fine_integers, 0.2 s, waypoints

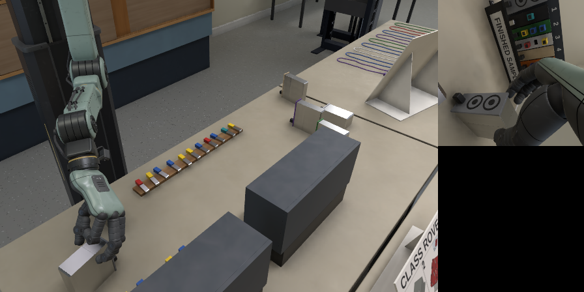R 549 -269 107, 14 -56 -82, 97 24 0, 58, tips 20 18 149, 31 95 150, 8 95 150, -14 49 80. Base. Camera 1099 -402 754, -59 54 -60, 68 73 0
54937,-26888,10713,16058,20602,-5113,5796,1959,1787,14863,3089,9499,14991,817,9486,14989,-1368,4873,7974,0,0,0

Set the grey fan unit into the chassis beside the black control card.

54964,-26917,8680,16016,20719,-5009,5821,1981,1780,14895,3050,9500,15059,820,9504,14993,-1367,4873,7984,0,0,0
